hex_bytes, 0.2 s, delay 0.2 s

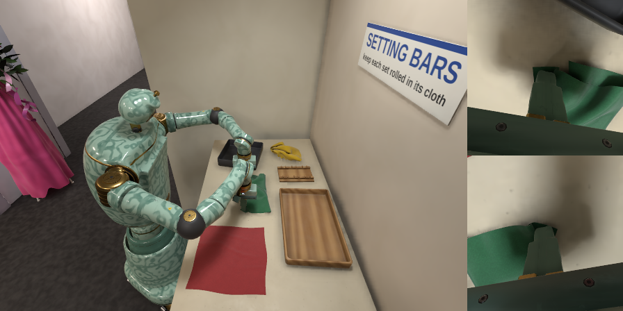R 2 768 703, -1 100 0, -100 -1 9, 0. L 15 769 910, -1 100 0, 100 1 -8, 0. Base. Camera 786, -3 57 82, 100 5 0

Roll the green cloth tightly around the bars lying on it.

7FE7F07F380681B80CDDA8028177EB7FD80180ADD1800800800
